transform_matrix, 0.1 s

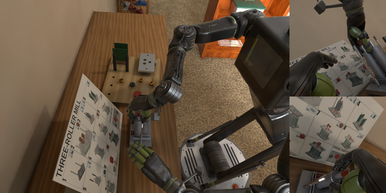R 576 55 128, 0 1 -100, 87 -49 0, 25, tips 15 27 124, 24 66 125, 7 68 125, -10 43 56, -22 42 51. L 581 207 106, 44 -67 -60, -42 43 -80, 96, tips 15 12 123, 21 -106 124, 4 -106 125, -13 -107 122, -28 -104 102. Base. Camera 668 555 839, -14 -65 -74, -99 16 5
right matrix: 0.494 0.870 0.000 0.576 0.870 -0.494 0.006 0.055 0.005 -0.003 -1.000 0.128; gripper: 0.025; thumb: 0.015 0.027 0.124; index: 0.024 0.066 0.125; middle: 0.007 0.068 0.125; ring: -0.010 0.043 0.056; little: -0.022 0.042 0.051
left matrix: -0.796 -0.418 0.438 0.581 -0.599 0.434 -0.673 0.207 0.091 -0.798 -0.596 0.106; gripper: 0.096; thumb: 0.015 0.012 0.123; index: 0.021 -0.106 0.124; middle: 0.004 -0.106 0.125; ring: -0.013 -0.107 0.122; little: -0.028 -0.104 0.102
base: 0.000 0.000 0.000

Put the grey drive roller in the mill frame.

right matrix: 0.493 0.870 -0.001 0.576 0.870 -0.493 0.006 0.055 0.005 -0.004 -1.000 0.129; gripper: 0.030; thumb: 0.014 0.024 0.124; index: 0.024 0.071 0.125; middle: 0.007 0.072 0.125; ring: -0.010 0.042 0.056; little: -0.021 0.042 0.051
left matrix: -0.796 -0.418 0.438 0.581 -0.599 0.435 -0.673 0.207 0.090 -0.798 -0.596 0.107
